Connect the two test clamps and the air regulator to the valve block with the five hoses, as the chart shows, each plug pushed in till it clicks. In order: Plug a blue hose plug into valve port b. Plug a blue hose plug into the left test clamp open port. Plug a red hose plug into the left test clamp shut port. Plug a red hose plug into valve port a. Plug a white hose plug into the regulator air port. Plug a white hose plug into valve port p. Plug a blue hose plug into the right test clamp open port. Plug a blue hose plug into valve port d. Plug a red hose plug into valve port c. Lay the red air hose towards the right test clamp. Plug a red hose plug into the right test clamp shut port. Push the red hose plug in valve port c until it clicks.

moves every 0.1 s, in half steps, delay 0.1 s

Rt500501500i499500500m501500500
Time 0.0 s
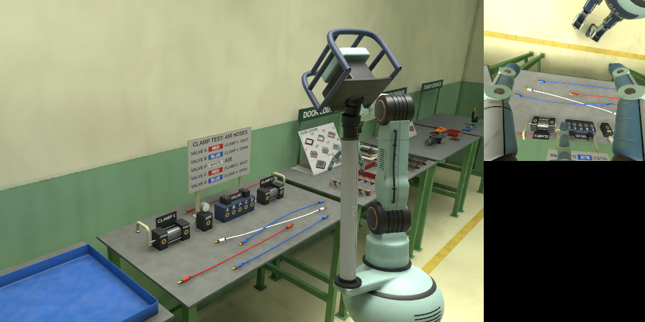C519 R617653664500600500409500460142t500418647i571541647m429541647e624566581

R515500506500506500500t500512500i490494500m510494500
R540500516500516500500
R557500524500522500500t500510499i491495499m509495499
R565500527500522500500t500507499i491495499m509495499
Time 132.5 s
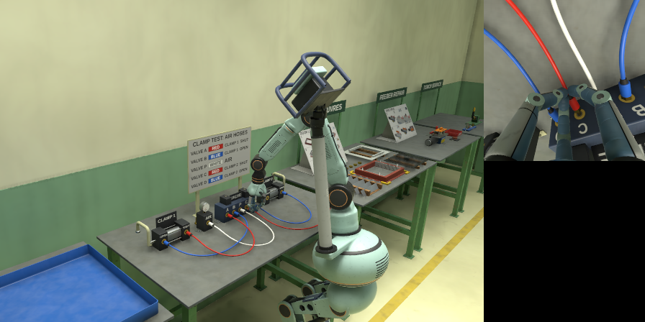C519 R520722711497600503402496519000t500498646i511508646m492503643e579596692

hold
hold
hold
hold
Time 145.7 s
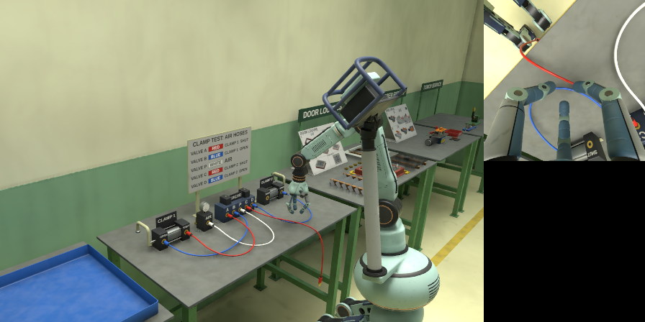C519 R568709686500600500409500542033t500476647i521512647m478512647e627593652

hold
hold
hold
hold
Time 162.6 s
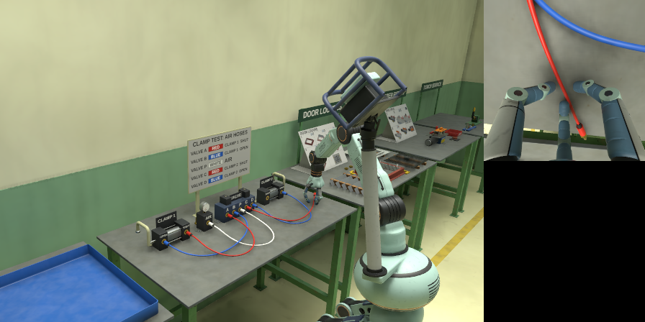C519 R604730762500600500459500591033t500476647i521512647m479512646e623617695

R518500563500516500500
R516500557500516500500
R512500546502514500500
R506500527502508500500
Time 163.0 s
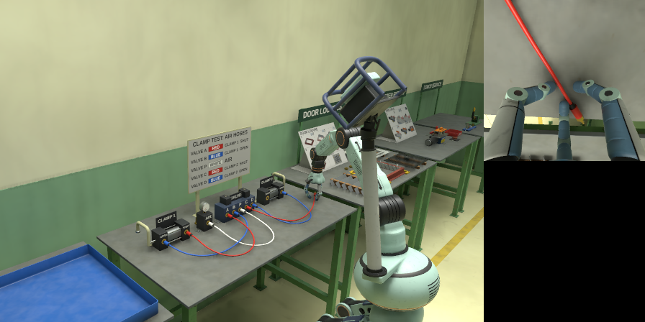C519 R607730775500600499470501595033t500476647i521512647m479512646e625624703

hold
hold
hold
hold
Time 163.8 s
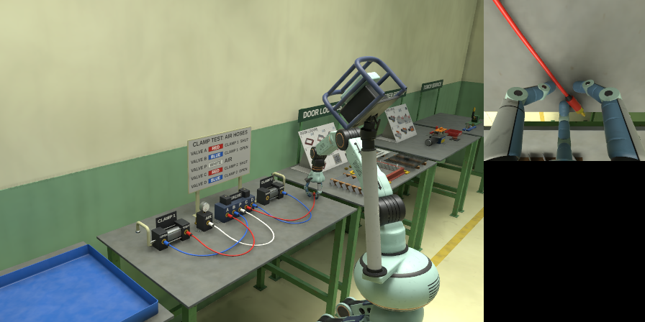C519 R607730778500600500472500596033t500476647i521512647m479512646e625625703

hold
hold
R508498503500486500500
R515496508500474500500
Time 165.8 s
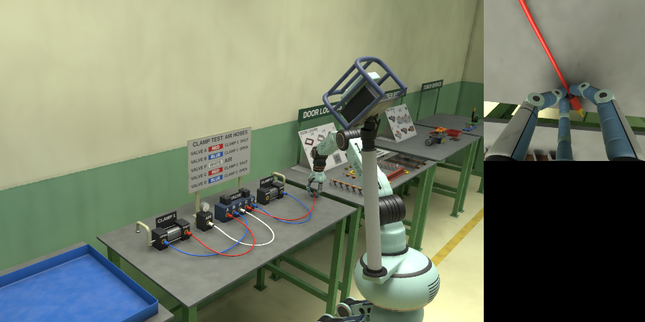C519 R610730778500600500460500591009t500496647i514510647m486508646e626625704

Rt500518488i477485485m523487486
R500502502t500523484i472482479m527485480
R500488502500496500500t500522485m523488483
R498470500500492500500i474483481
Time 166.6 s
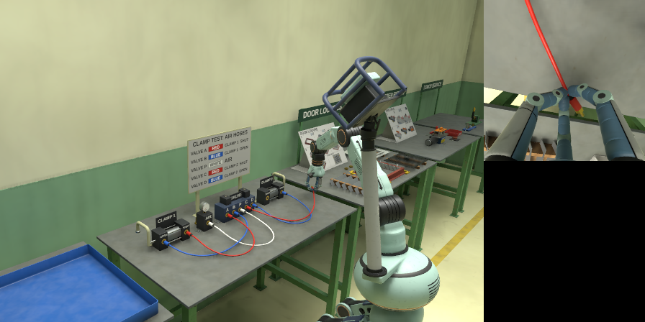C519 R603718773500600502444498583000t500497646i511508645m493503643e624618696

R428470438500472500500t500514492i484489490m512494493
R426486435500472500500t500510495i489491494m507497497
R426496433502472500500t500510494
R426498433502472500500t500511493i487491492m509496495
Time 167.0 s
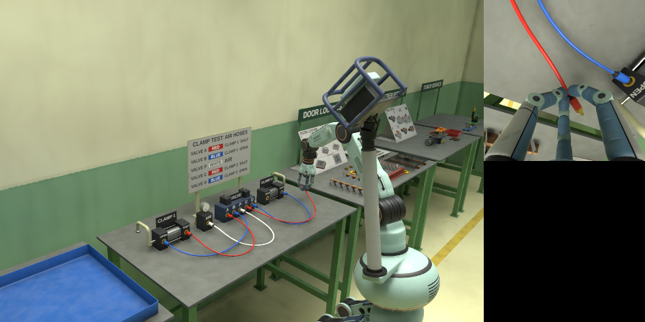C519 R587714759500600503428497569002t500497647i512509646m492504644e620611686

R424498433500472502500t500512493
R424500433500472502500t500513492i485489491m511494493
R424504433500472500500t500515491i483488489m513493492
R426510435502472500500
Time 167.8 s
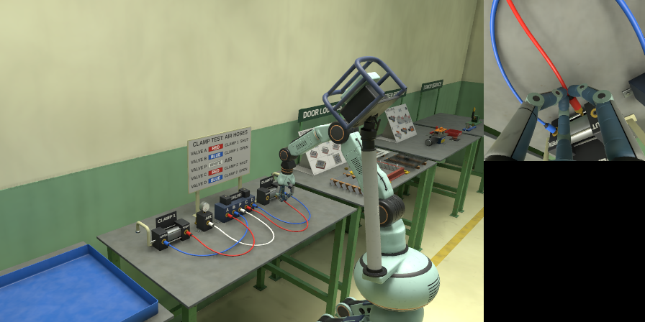C519 R556719735497600504405496532001t500497646i511509646m492503644e608611678

R482514514500484502500t500518488i479486485m517491488
hold
R500500500t500519488
hold
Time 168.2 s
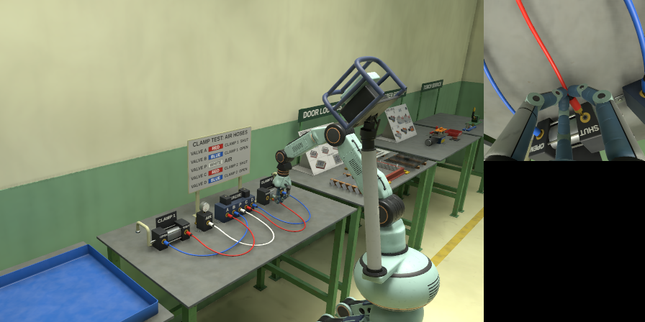C519 R554721737496600504403495525001t500497646i511508645m492503643e607613680

hold
hold
hold
hold
R493502509500498500500
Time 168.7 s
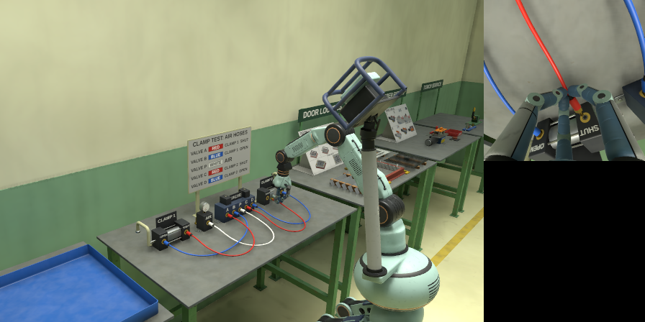C519 R554721737496600504403495525001t500497646i511508645m493503643e607613680

R486506514498498500500
R486506514
R491502509
R493500507
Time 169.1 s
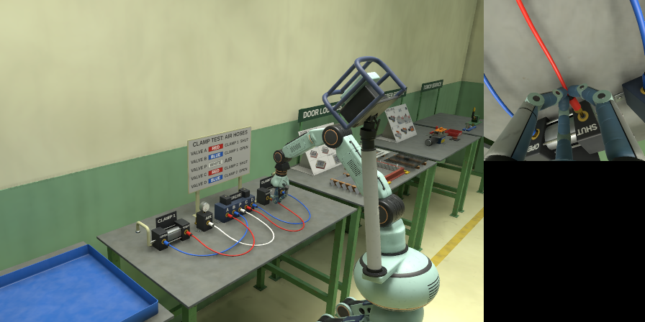C519 R551722739496600503403496524001t500497646i511508645m493503643e605616682

R493502507
R493502509
R493500507
R493498505
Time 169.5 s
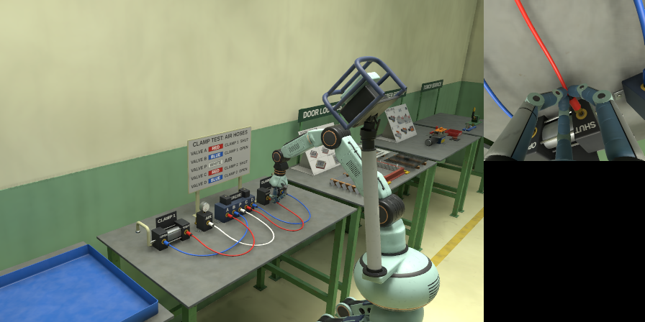C519 R550722741496600503403496524001t500497646i511508645m493503643e604618683

Rt500521486i476484483m519490486
Rt500523484i474483480m522489484
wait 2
R495498505
R492496511
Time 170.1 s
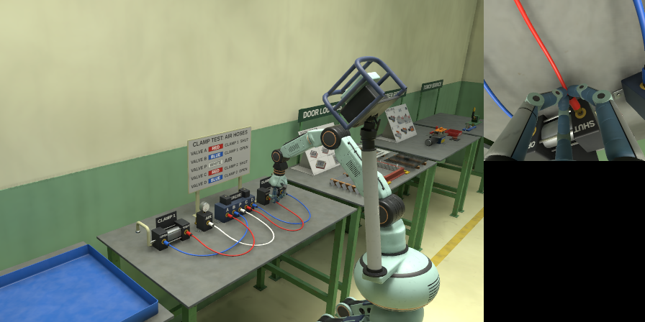C519 R550722741496600503403496524000t500496647i511508645m493503643e603618683

R490496515
R488498513m521489484
R486498512
R484500514502500500500
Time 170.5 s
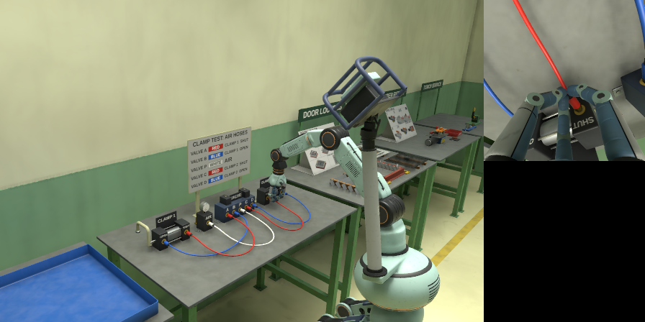C519 R548722743497600502403496524000t500496647i511507646m493502643e602620684

R484500516
R484500514
hold
hold
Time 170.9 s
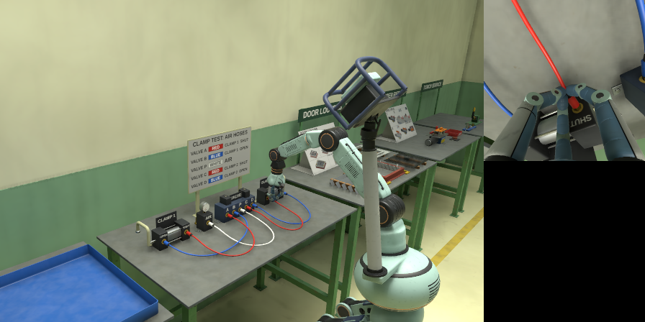C519 R547722744497600502403497524000t500494647i510504645m493500642e601621685

R497500506
R502500500
R504500499t500523485i477488484m519493487
R506500497t500519489i482491488m514495491
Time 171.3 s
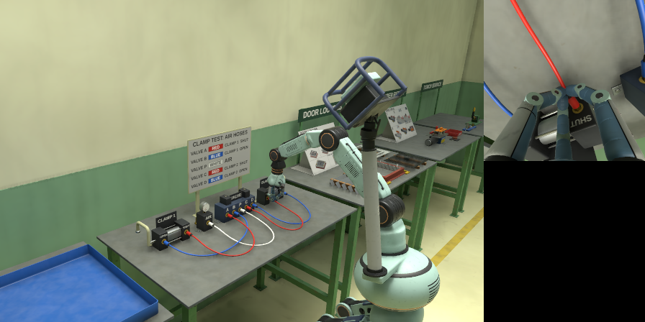C519 R548722743497600503403496524000t500495647i510505645m493501643e602620684

Rt500515492i487493492m509497495
Rt500512493i490494494m507498496
R500500500t500504496i495497496m502500498
R500500502t500490499i503502500m493505502
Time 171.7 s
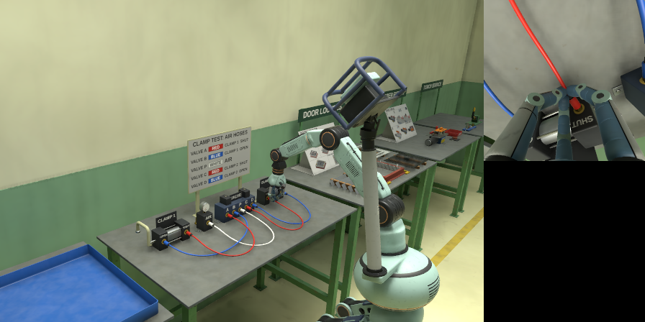C519 R548722743497600503403496524001t500496647i511507645m492503643e603619684

Rt500483500i509505501m487508503
Rt500483500i510506501m488508503
R498500500t500486500i509505501m489508502
Rt500494500i504502501m496503501
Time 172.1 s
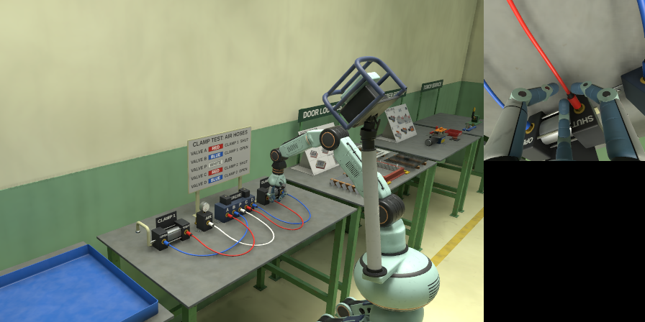C519 R548722743497600503403496524030t500478646i520512646m480511646e603619684

R500496498
R505480495
R512462486498500498500
R527452465
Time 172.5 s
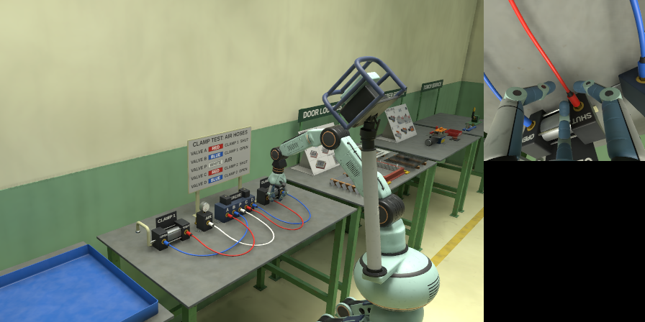C519 R549718742497600503403496524034t500475646i521512647m479512647e604617682

R538452443t500494500i505503500m495503500
R546458430498500498500t500482500i516509500m484509500
R549462424496500497500t500477500i520512500m480512500
R551464422i516509500
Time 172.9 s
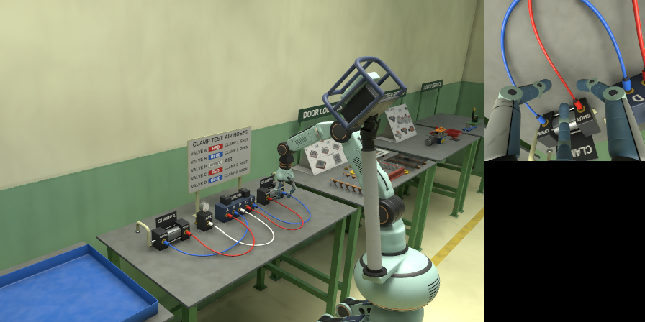C519 R559708728498600502403497524062t500460647i533519647m467519647e614604671

R551464420496500497500
R547466426
R544470433
R536476446496500497500
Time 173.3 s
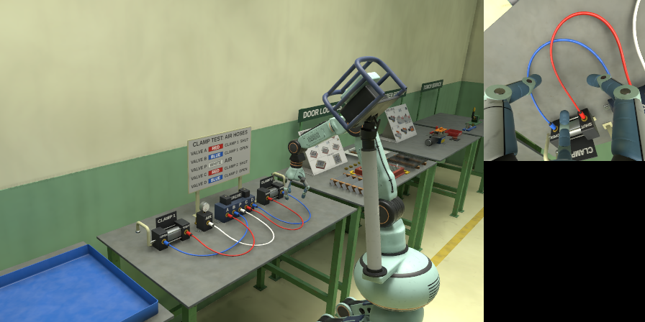C519 R570701711499600502403498524081t500451646i542524647m458524647e625595658

R526482461
R513490480
R503498494498500498500
R500500500
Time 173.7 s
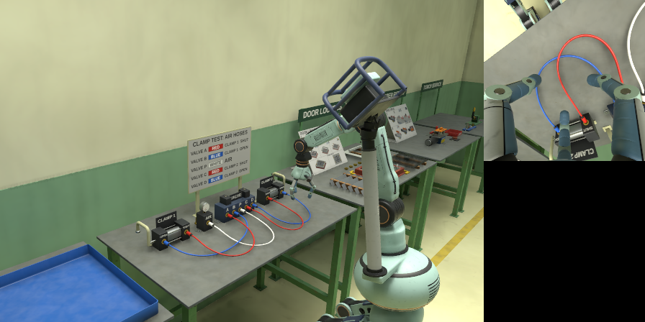C519 R573698706500600500403500524081t500451646i542524647m458524647e629593654

hold
R498500500t500506500i495497500m505497500
R479504503t500512500i490494500m510494500
R459510504t500512500i490494500m510494500
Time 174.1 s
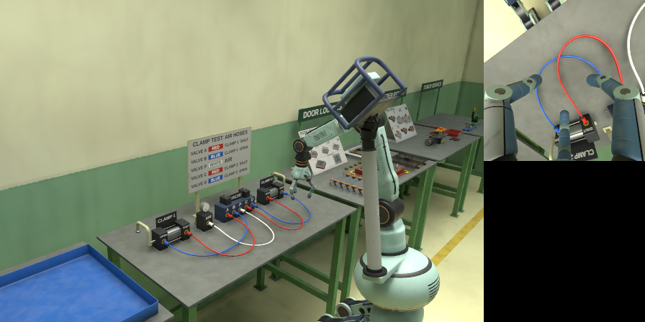C519 R572698706500600500403500524072t500457647i538522647m462522647e628593655

R451512505t500512500i489494500m510494500
R451510505502500502500t500512500i489494500m511494500
R453510506t500511500i489494500m511494500
R453510506t500504499i495497498m505497498
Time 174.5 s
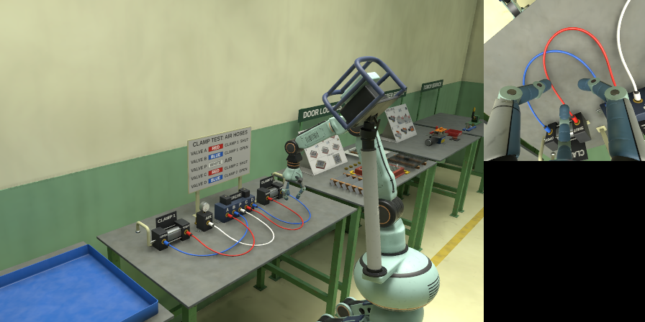C519 R561701707500600501403500524042t500472647i525515647m475515647e621596659

R453510506t500511496i485491494m514491494
R451510505502500502500t500504499i494497498m505497498
R453510506t500511497i487492495m513492495
R451512505t500496502i505503503m495503503
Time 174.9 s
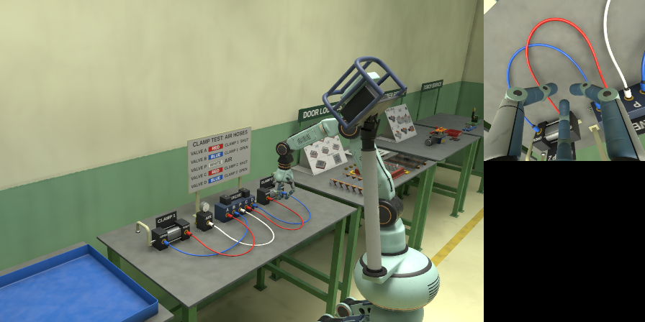C519 R550703708499600501403499524021t500480644i515509643m484509643e614601663

R451512505t500496502m495503503
R453510506502500502500
R453510506
R451510505
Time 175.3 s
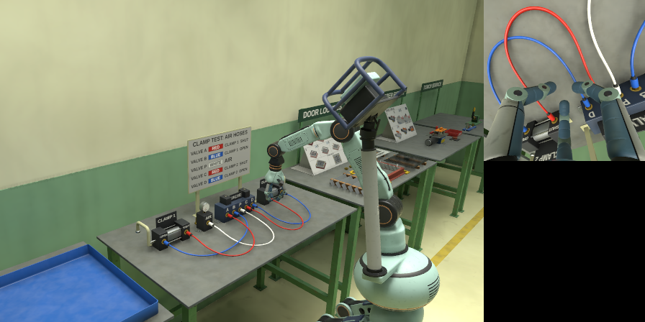C519 R539705709499600502403498524031t500476646i520512646m480512646e606606666

R453510506
R453510506502500502500
R453512504
R453512504
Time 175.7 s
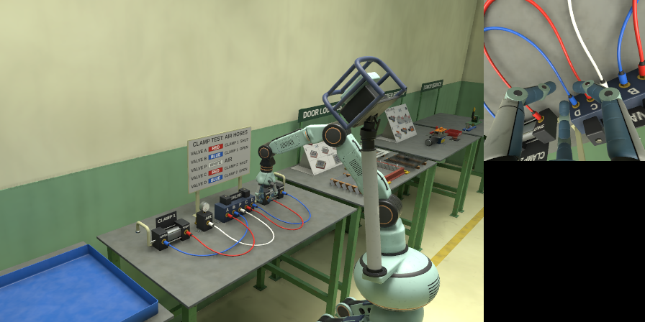C519 R529708710498600502403498524031t500476646i521512646m480512646e599612668

R457518506502502502500
R463528507
R473538508502500502500
R485544508
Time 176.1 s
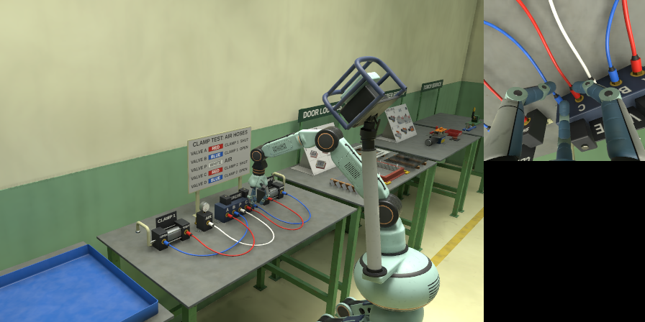C519 R520714712498600503403497525032t500476646i521512646m480512646e592619670

R491542507
R495538505
R497524504
R500508502500500502500
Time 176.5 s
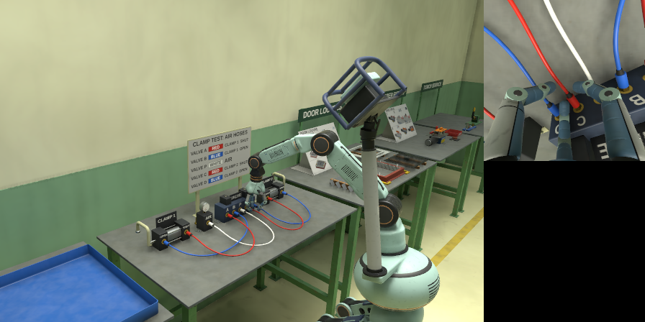C519 R519722713497600503403496525032t500476646i521512646m480512646e590622672

hold
hold
R500504500
R502508500498500498500t500504500i496498500m503498500
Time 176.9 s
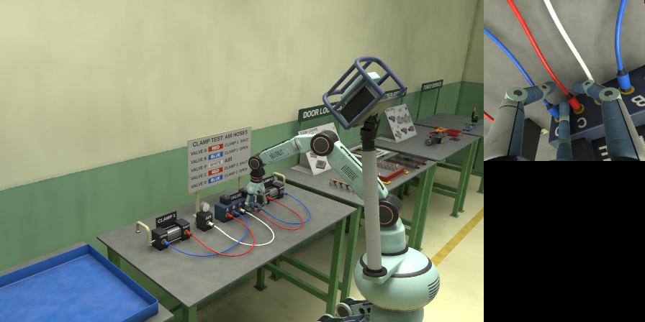C519 R519722713496600503403496525032t500476646i521512646m480512646e590622672

R502506502
Rt500504500i496498500m504498500
Rt500504500i496498500m504498500
Rt500504500i496498500
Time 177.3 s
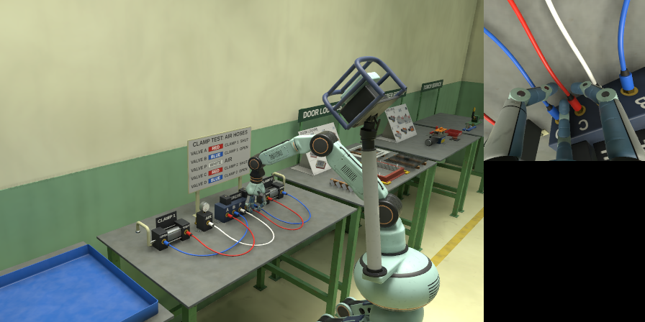C519 R519723713497600503403497525023t500481646i516510647m483510646e589623673

Rt500504500i496497500m504498500
Rt500504500i496497500m502499500
Rt500504500i496497500m499501500
Rt500504500i495497500m499501500
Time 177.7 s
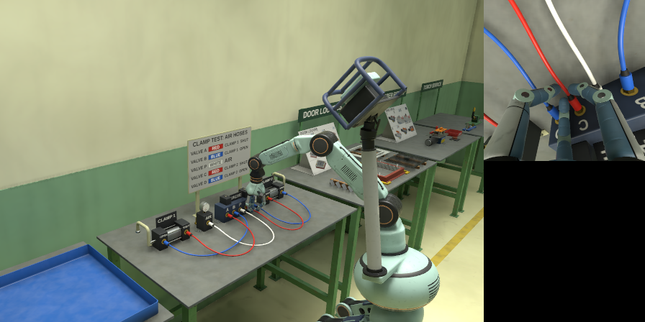C519 R519723713497600503403497525015t500486646i513508647m484509647e589623673

Rt500504500i495497499
Rt500505500i494496499
Rt500506500i498498499
Rt500507499
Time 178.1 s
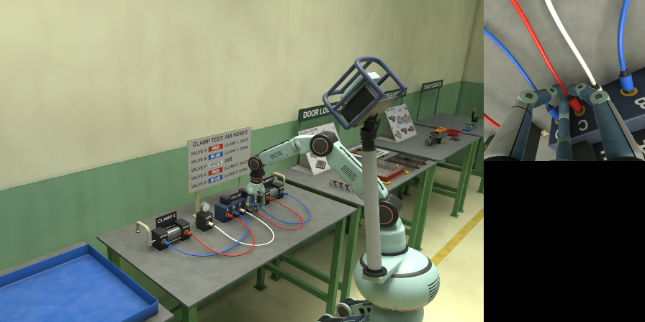C519 R519723713497600502403497525014t500488648i511508648m483509647e589623673

Rt500508499
Rt500506497i492494496m506498498
Rt500512493i484489491m513493493
Rt500517490i478485486m520489489
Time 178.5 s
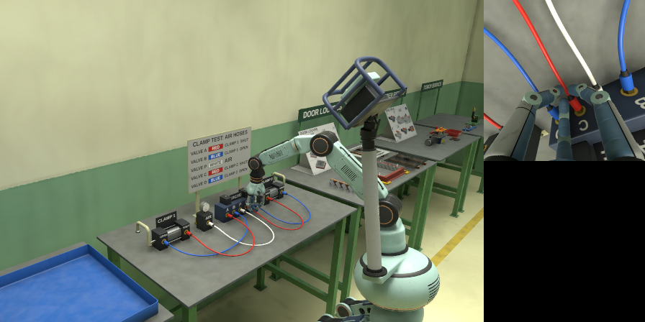C519 R519723713497600502403497525009t500492648i511508648m486507646e589623673

Rt500513493i482488490m513494494
Rt500515492i481487488m510496495
R495498503t500516490i478485485m511497494
R493496507t500519488i476484482m513495491
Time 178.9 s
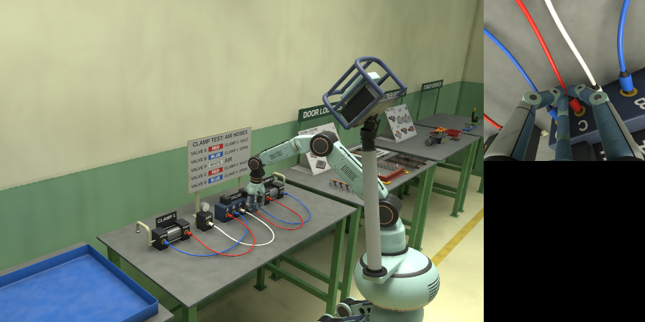C519 R519722713497600502403497524001t500493647i509507647m493500642e589623673

R491498509t500521487i473482480m515494490
R488500513t500524484i471481476m517494488
R488500514i470481475m518494488
R486498516
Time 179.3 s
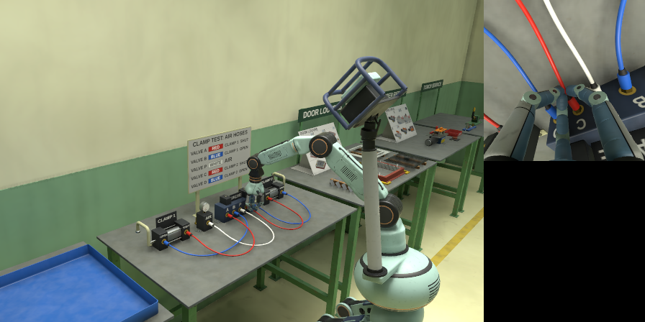C519 R518722714498600502403498524000t500491647i509506647m495498640e588625673

Rt500526483
R492500511m517496489
R497500506
R504500501m517496488
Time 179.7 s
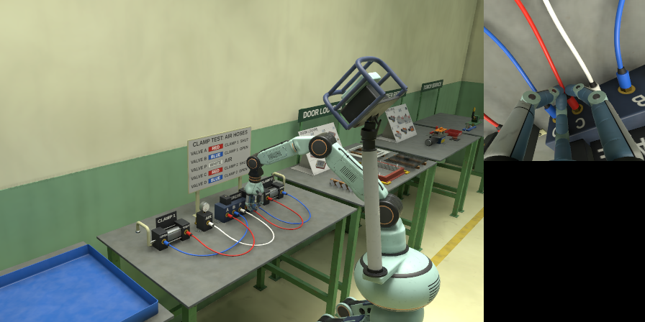C519 R518722714498600502403498524001t500491648i509505647m495498640e588625673

R506500499
R506500499
R504500499
Rt500525484i470482476m517494488
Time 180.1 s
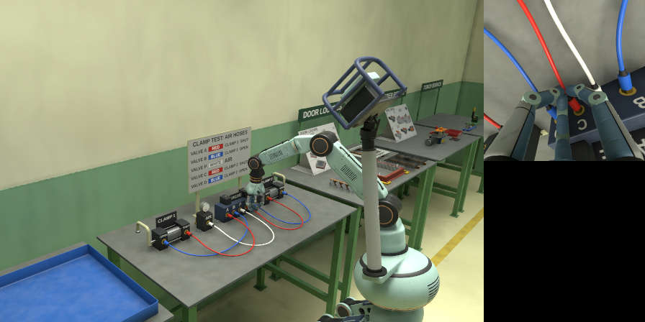C519 R519722713497600502403497524000t500492647i509506647m494499640e589623673

R502498502t500516489i479487484m510498494
R499498504t500498496i497497495m496506502
Rt500485499i510505499m486512506
Rt500483500i512507500m483513507
Rt500484501i511507500m484513506
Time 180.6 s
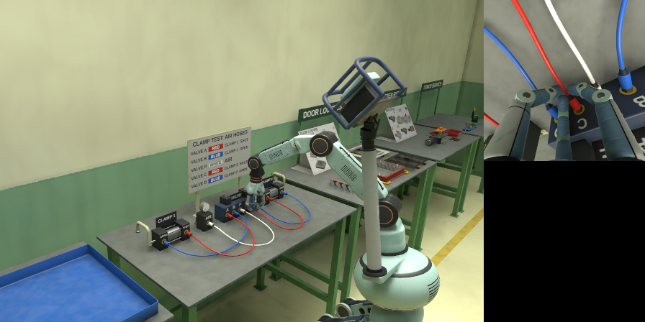C519 R519722714497600503403497525021t500480646i516509646m484507645e589623673

Rt500494500i506504500m491507502
R500496500t500500501i502501500m495505501
R503480496t500502500i499500500
R510462489498500498500
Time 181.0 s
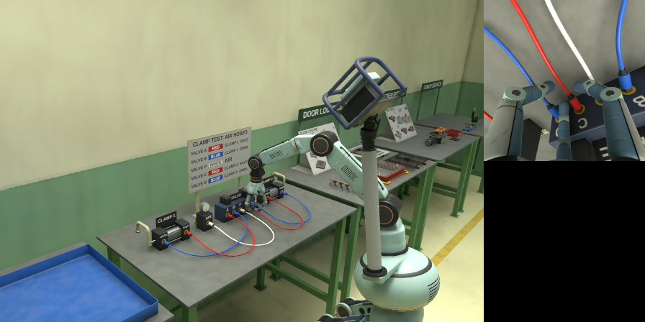C519 R519720713497600503403497525035t500475647i522513646m477514647e590622672

R526448473m501500500
R542440459498500498500t500493500i506503500m496502499
R552438449t500481500i516509500m486507499
R554444447498500498500t500477500i520511500m482510499
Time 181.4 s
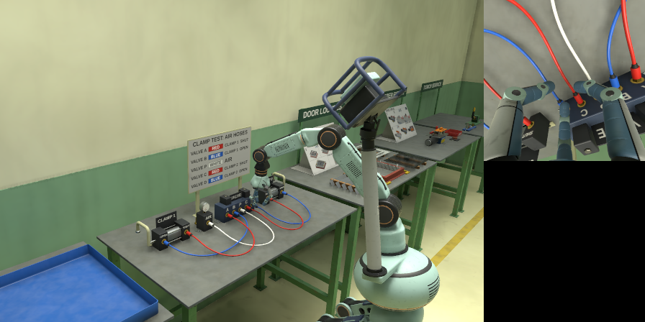C519 R528708705498600502403498525047t500468647i526515646m473516647e599611666

R552448447496500497500t500483500i516509500m485508500
R547452452
R538460461498500498500
R526472473
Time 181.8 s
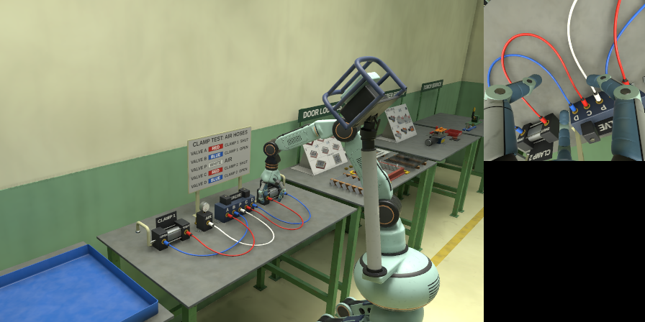C519 R538697695499600501403499525080t500452647i542524646m458524647e611601659

R514486486498500498500
hold
R500500500498500498500
hold
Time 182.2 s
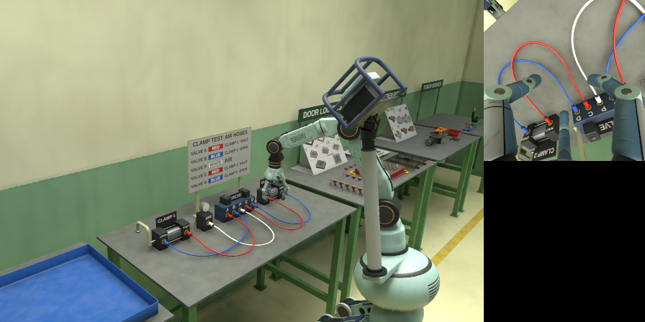C519 R540696693500600500403500525081t500451647i542524646m458524647e612600658

hold
hold
hold
hold
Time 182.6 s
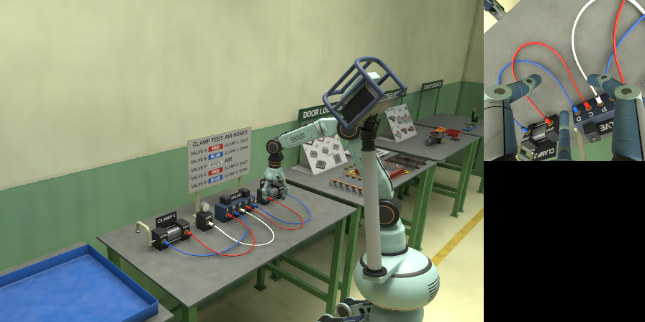C519 R540695693500600500403500525081t500451647i542524646m458524647e612600658

hold
hold
hold
hold
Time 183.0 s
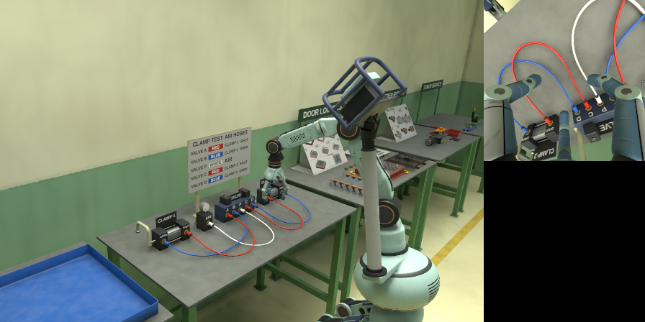C519 R540696693500600500403500525081t500451647i542524646m458524647e612600658

done
